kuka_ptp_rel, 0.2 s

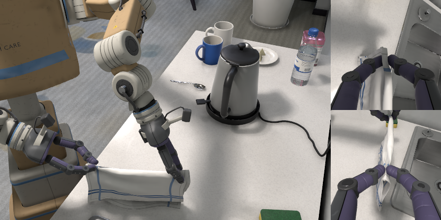R joints 106 -3 -122 73 -4 -1 -157, 535 157 1075, 40 78 -47, 90 -42 7, 0, tips 0 -9 147, 0 7 148. L joints 114 19 -122 61 -66 -1 -67, 631 339 1063, 51 25 -82, 83 -39 40, 0, tips 0 9 147, 0 -7 147. Torso joints 522. Camera 1088 138 1690, -71 26 -65, 36 93 -2

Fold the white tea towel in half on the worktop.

R: PTP_REL {A1 -0.04, A2 0.16, A3 -0.07, A4 -0.26, A5 0.10, A6 0.38, A7 -0.12}
L: PTP_REL {A1 -0.70, A2 -1.63, A3 -0.34, A4 -3.01, A5 0.32, A6 1.03, A7 -0.93}
